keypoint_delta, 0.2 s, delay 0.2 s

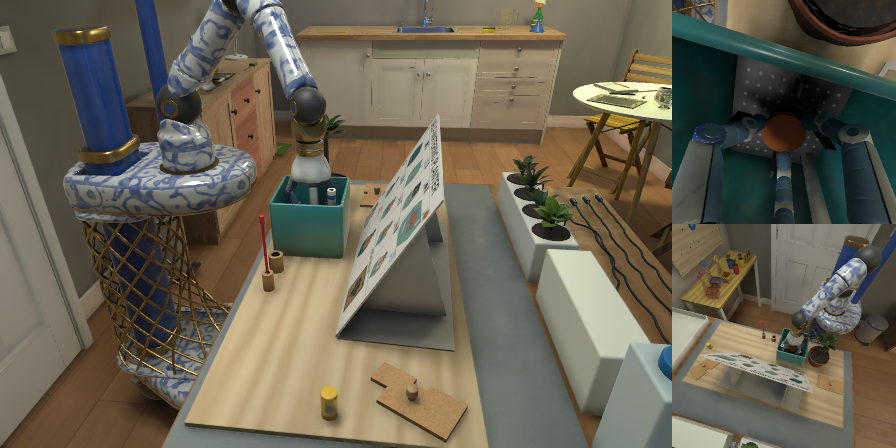R -62 503 968, 0 100 1, 93 1 -37, 46, tips 0 -31 147, 26 15 146, -28 16 146. Base. Camera 583, -1 48 88, 100 2 0

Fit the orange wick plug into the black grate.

R499520500515500494488499505t500509498i490494496m510493496 B500500500
